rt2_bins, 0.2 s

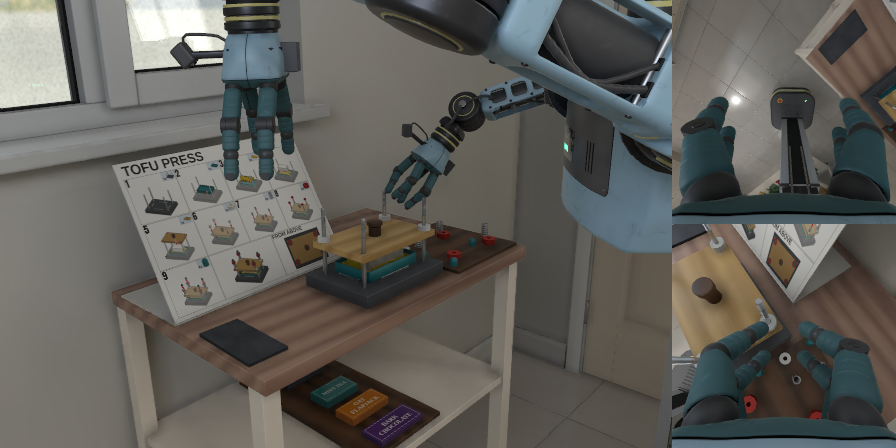R 343 -503 136, 63 21 -75, 31 -95 -1, 30, tips 19 -23 131, 19 23 131, -19 23 131, -19 -24 131. L 495 86 347, 0 0 -100, 0 -100 0, 112, tips 19 66 131, 19 -66 131, -19 -66 131, -19 66 131. Base. Camera 334 778 489, 11 -95 -31, -99 -10 -3

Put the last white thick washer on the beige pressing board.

0 128 128 104 131 121 145 185 128 128 128 128 128 128 128 128 128 128 128 128 128 128 128 128 128 128 0 128 128 128 128 128 128 128 128 128 128 128 128 128 128 128
